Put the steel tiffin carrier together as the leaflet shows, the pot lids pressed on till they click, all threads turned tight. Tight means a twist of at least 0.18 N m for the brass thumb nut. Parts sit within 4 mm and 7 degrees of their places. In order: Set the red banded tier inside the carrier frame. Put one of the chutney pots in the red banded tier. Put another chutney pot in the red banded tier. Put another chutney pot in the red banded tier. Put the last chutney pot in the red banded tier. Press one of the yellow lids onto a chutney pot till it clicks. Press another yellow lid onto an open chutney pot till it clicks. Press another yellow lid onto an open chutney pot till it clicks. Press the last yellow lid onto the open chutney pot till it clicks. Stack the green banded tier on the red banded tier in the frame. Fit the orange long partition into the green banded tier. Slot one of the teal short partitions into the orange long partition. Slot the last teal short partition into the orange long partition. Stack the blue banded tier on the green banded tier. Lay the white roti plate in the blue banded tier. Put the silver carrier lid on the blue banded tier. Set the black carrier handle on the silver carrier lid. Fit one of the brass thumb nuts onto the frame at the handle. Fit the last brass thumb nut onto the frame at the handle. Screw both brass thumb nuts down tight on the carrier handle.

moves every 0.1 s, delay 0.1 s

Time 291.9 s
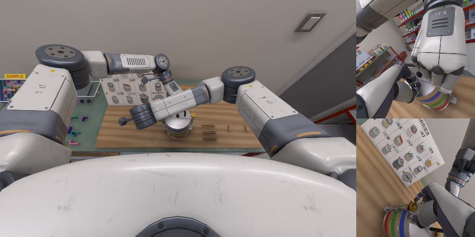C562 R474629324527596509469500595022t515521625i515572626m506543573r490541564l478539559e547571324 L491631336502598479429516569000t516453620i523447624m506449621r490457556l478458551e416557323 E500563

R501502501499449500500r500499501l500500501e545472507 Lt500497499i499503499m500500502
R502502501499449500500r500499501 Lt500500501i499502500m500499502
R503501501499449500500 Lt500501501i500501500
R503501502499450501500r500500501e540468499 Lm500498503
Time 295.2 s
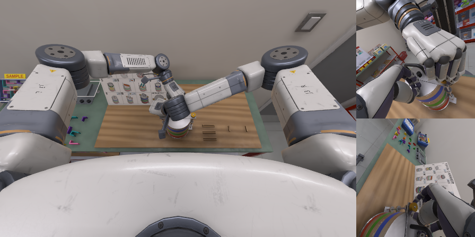C562 R475629324511596525410500543009t513530624i516563626m507545563r490542556l478541551e569558325 L491631336502598479429516569000t516454621i523447624m506449621r490457556l478458551e416557323 E500563

R500502504500520500500t505519494i503480493e484510501
R499502504500520500500t505520493i502479492
R499502504500520499500t505521493i502479492
R500502504499521499500t505517495i502484494 Lt499502501
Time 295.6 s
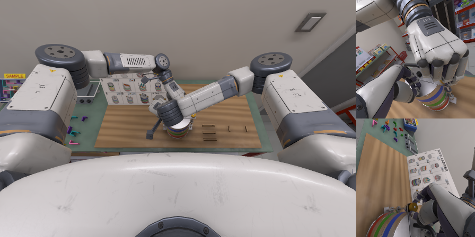C562 R474629324518596520427499568010t513529624i515562625m507545562r490543556l478541551e562564325 L491631336502598479429516569000t516454621i524447624m506449621r490457556l478458551e416557323 E500563

R500502504499521499500i503483494
R500502504499517500500t506520494i503481494
R500502503500511500500t506522493i503479493
R500503503500508500500
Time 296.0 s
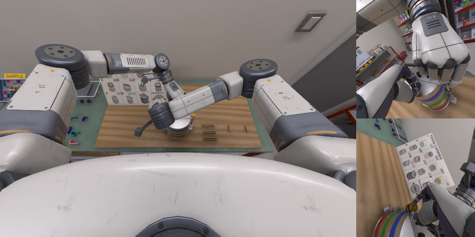C562 R475629324521596516443499582010t513529624i517562625m507545563r490543556l478541551e557568325 L491631336502598479429516569000t516454621i524447624m506449621r490457556l478458551e416557323 E500563

R500503503500507499500i502480492
R500503503499507499500e492501500
R500501503500498500500
Rt507523492
